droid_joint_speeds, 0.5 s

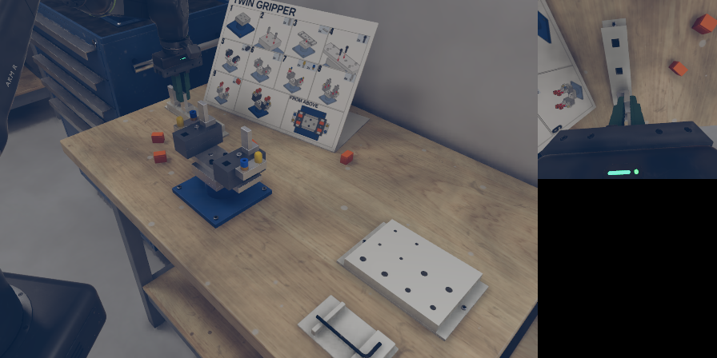R joints -1 70 41 0 69 129, 768 -55 870, 0 0 -100, -79 61 0, 9. Torso joints 494. Base. Camera -166 -437 1386, 77 13 -63, 16 -99 -1

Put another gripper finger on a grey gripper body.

[0.00, -0.10, -0.03, 0.00, 0.13, 0.00, 1.00, 0.000, 0.000, 0.000, 0.000]
